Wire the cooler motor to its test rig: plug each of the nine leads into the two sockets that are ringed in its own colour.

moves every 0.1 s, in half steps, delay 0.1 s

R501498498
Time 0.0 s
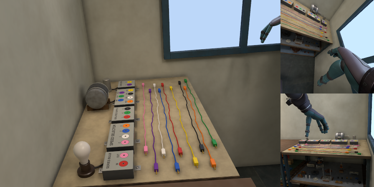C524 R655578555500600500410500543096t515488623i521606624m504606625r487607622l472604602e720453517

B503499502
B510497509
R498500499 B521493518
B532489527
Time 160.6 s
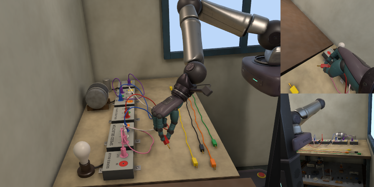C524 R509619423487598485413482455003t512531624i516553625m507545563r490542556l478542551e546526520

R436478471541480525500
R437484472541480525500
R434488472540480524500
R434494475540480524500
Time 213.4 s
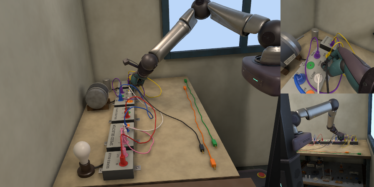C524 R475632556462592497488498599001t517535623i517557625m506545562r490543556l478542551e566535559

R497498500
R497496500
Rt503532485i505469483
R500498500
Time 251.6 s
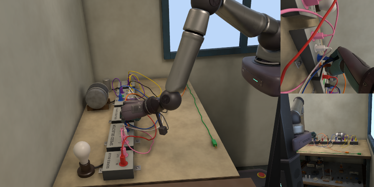C524 R474629471466567565406480472000t506535624i516557627m507545562r490543556l478542551e552519470

R506518505
hold
R508516507
hold
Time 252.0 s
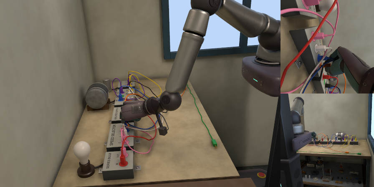C524 R474630471465568565406479472000t506536624i516557627m507545562r490543556l478542551e551520470

R506512505
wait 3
R509508502505500497500e496508499
R510506501510500498500
R510504501
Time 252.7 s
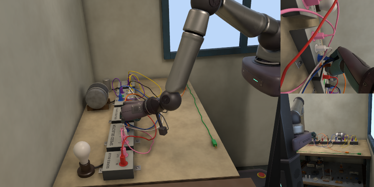C524 R474630471466567566406480472001t507535624i516557627m507545562r490543556l478542551e552520470

hold
hold
R507506504
R506508502
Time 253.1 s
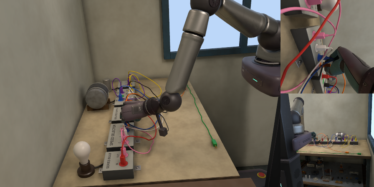C524 R474629471466565568406481472001t508535625i516557627m507545562r490543556l478542551e552520469

hold
R504508501
hold
R506508500
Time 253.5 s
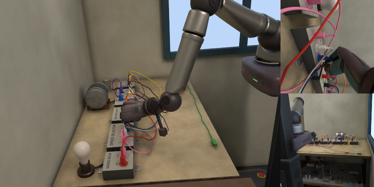C524 R474629471466565568406481472001t508535625i516557627m507545562r490543556l478542551e551520469

hold
R508510499
hold
R507510501
hold
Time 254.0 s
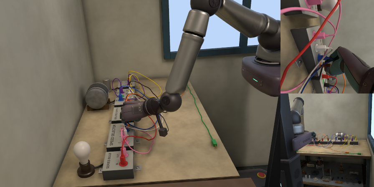C524 R474629471466565568406481472001t508535625i516557627m507545562r490543556l478542551e551520469

hold
R503502503488498495500
R502494504475498492500
R502492504467498490500
R502492507465500488500
R502494507468500491500
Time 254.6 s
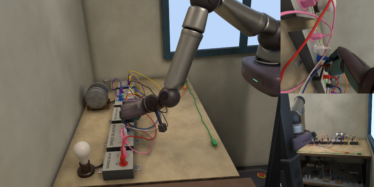C524 R474629471468573561405481473001t508535624i516557627m507545562r490543556l478542551e552517473

R502498507471500494500
R502502504478498494500t508512497i503485495
R500506503t508511498i502486496m500500501
R502508501491500498500t508512497i502485495r500500501
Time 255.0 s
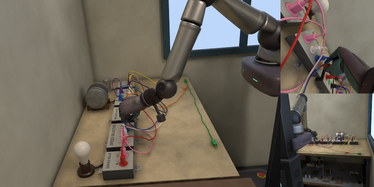C524 R474629471472582549405482476001t508535624i516557627m507545562r490543556l478542551e552513480

R504512501496500499500t508514497i502484495
R506512502t508515496i503483494r499500500
R506514505t508516496i503482494r500500499
R505512504
